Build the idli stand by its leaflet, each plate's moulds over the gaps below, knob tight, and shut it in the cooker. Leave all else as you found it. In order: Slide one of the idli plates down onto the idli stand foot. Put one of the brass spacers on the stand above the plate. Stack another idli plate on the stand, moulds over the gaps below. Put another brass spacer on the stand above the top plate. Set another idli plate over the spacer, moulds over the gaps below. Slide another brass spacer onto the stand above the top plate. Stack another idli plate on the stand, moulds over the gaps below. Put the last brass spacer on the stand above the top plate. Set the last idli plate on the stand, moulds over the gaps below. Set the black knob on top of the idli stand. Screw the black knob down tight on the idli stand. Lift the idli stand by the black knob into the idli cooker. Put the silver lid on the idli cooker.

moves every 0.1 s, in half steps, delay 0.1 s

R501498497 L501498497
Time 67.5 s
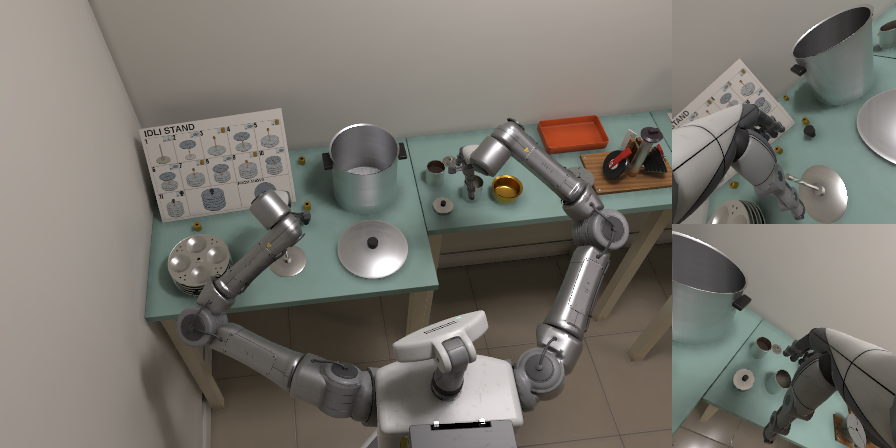C554 R573839532500600500496500600104t509490633i525612635m507613635r489613631e647822472 L448847506500600500504500400104t509510633i525388635m507387635r489387631e399851430

Li499500500m500502500
Li497500500m499521498r499511501
Li494500500m498547484r499545493
Li493500500m500558458r500563468
Lm501541454r501553444
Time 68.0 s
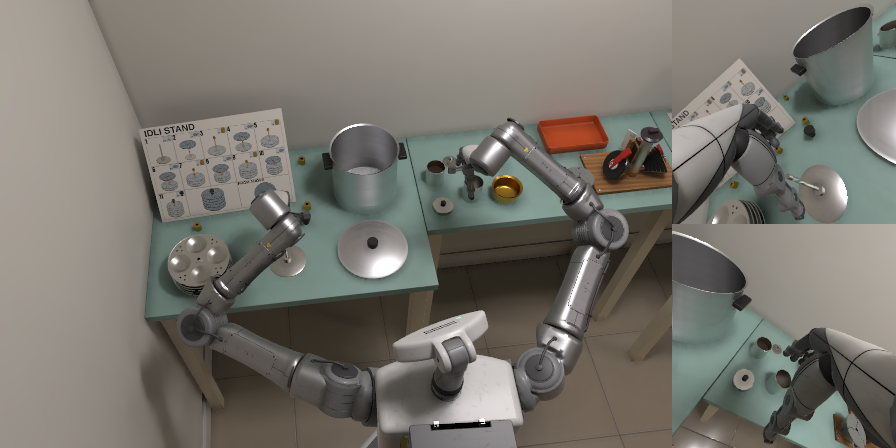C554 R573839532500600500496500600104t509490633i525612635m507613635r489613631e646822472 L448848506500600500504500400088t509510633i520388635m505424626r487419629e398851430

Lm502517468r502524450
Lm501504487
Lm500501493
Lm500500495r500500498
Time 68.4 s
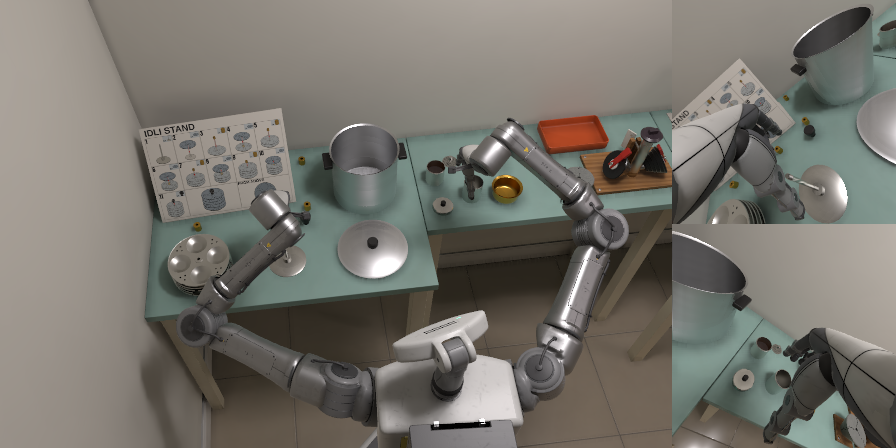C554 R573839532500600500496500600104t509490633i525612635m507613635r489613631e646822472 L448848506500600500504500400073t509510633i517389635m507453584r489457572e398851430

Ri499500500m500498500
Ri497500500m499479498r500489501
Ri494500500m498453484r499455493
Ri493500499m500442458r499437468
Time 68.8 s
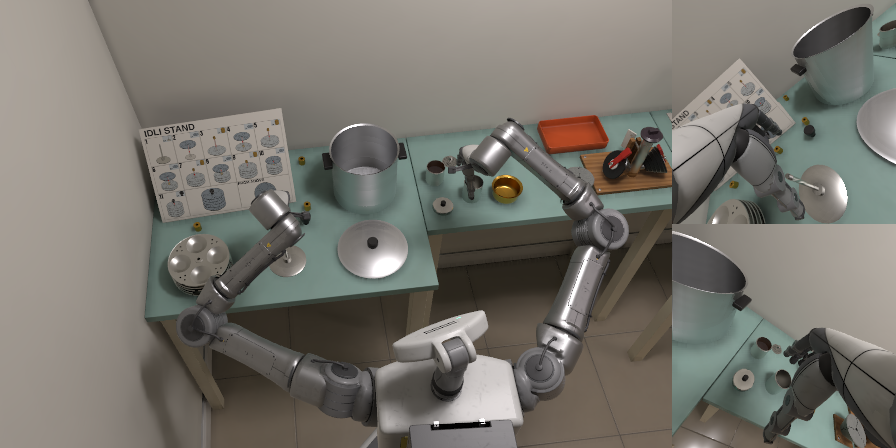C554 R573839532500600500496500600094t509490633i522612635m505588632r488595632e646822472 L448847506500600500504500400073t509510633i517389635m507453580r489457572e398851430

Rm501459454r500447443
Rm502483468r500476450
Rm501496487r501495477
Rm500499493r502500493
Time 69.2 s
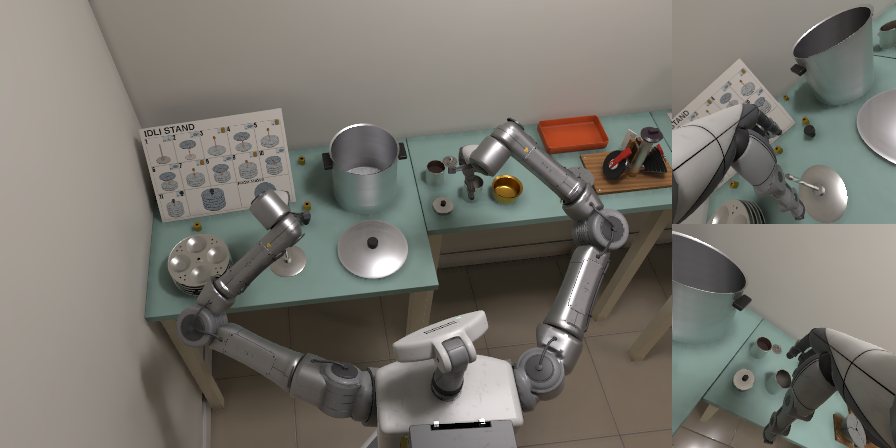C554 R573839532500600500496500600073t509490633i517612634m507547585r488543574e646822472 L448847506500600500504500400073t509510633i517389635m507453580r489457572e398851430

Rm500500495r501501497
hold
hold
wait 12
L503498487e495494489
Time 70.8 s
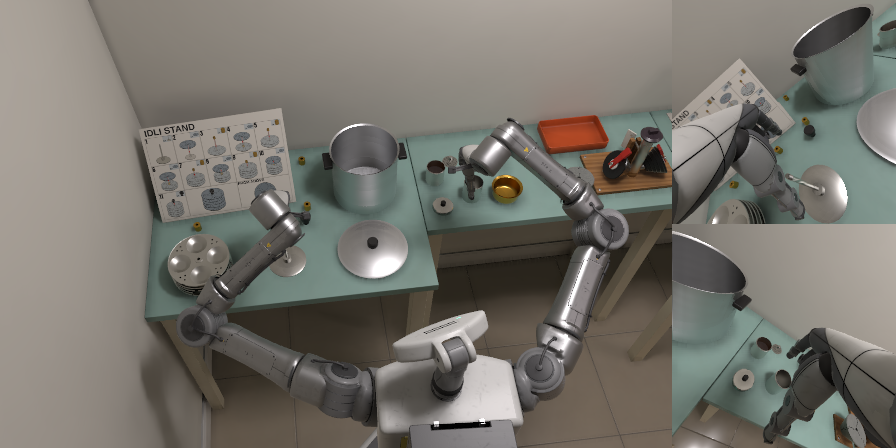C554 R573839532500600500496500600073t509490633i517612634m507547580r489544572e646822472 L448848506500600500504500400073t509510633i517389635m507453580r489457572e398851430

L505498473e489480474
R503498496 L504496454e481472452
L503496443e480474445
L503498447
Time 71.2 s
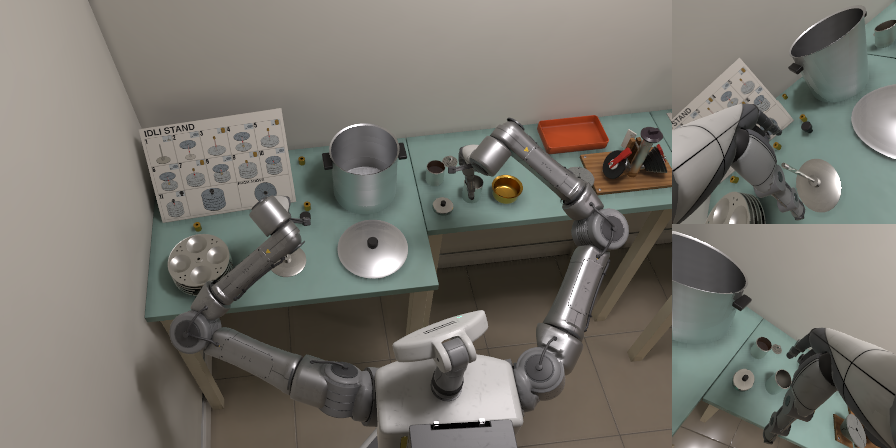C554 R573839532500600500496500600073t509490633i517612634m507547580r489544572e647823472 L448847498500600500504500400073t509510633i517389635m507453580r489457572e395846421

L502498463
L502498481
hold
L503498496
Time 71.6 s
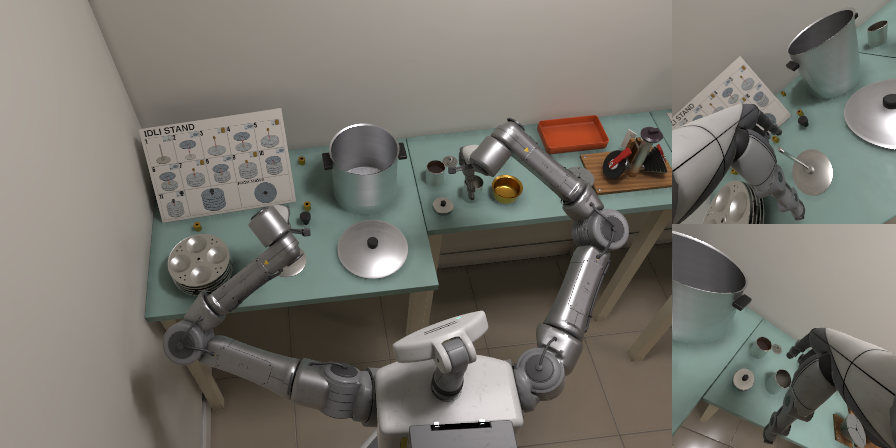C554 R573839532500600500496500600073t509490633i517612634m507547580r489544572e647822472 L448847494500600500504500400073t509510633i517389635m507453580r489457572e394844416

hold
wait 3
L503496496
hold
hold
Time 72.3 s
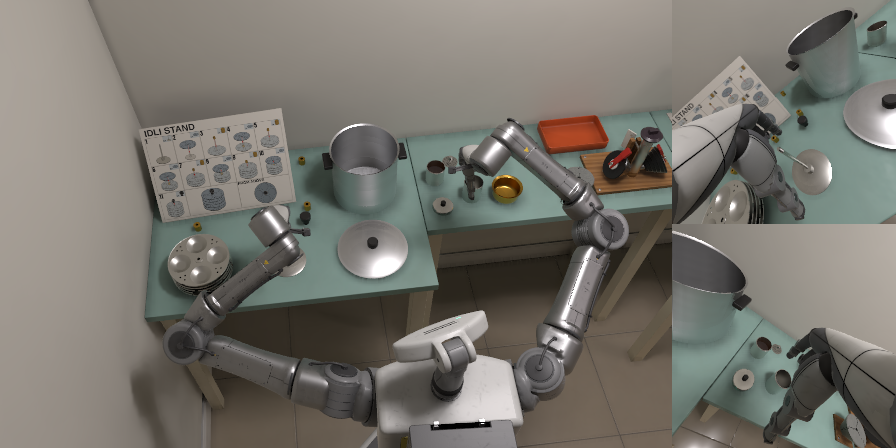C554 R573839532500600500496500600073t509490633i517612634m507547580r489544572e647822472 L449847493500600500504500400073t509510633i517389635m507453580r489457572e394844416

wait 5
R502496499 L501494497
R502490499e498494501 L501488497e502494504
R501482497e499486503 L501482497e502486504
R503474496e499478503 L503476496e500478504
